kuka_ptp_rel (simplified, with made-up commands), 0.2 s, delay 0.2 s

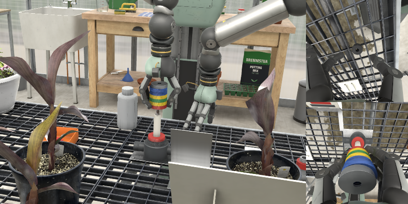R joints 100 6 -113 82 -69 13 -111, 549 -3 937, -1 0 -100, 12 -99 0, 47, tips 0 -30 145, 23 27 146, 0 34 147, -23 23 146. L joints 87 28 -123 120 -61 -19 156, 361 129 806, 0 0 -100, -93 37 0, 63, tips 0 42 145, 23 -100 131, 0 -39 146, -23 -103 129. Torso joints 773. Base. Camera 1621 217 1337, -92 -20 -34, -23 97 4

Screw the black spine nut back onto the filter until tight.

R: PTP_REL {A1 -0.25, A2 -0.11, A3 -0.11, A4 -0.16, A5 0.16, A6 -0.17, A7 -0.02}
R: GRIP(32.4)
L: PTP_REL {A1 -0.29, A2 0.01, A3 -0.11, A4 -0.24, A5 0.19, A6 -0.21, A7 -0.27}
L: GRIP(61.8)
L: SET_thumb({thumb_x 0.0, thumb_y -2.1, thumb_z 0.0})
L: SET_middle({middle_x 0.0, middle_y 2.0, middle_z -0.1})
